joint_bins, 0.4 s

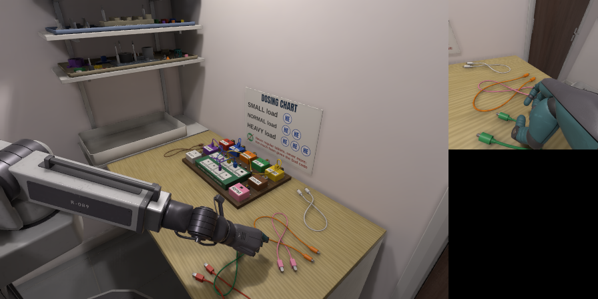R joints 51 73 19 35 -34 -2, 508 -410 47, 46 27 -85, 50 -87 0, 7, tips 17 29 104, 18 67 105, 6 36 86, -9 32 78, -18 32 70. Torso joints 702. Base. Camera 71 -756 693, 60 63 -49, 71 -70 -3

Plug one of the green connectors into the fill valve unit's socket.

120 127 130 117 133 140 21 128 128 128 128 128 128 128 128 128 128 128 128 128 128 128 128 128 128 128
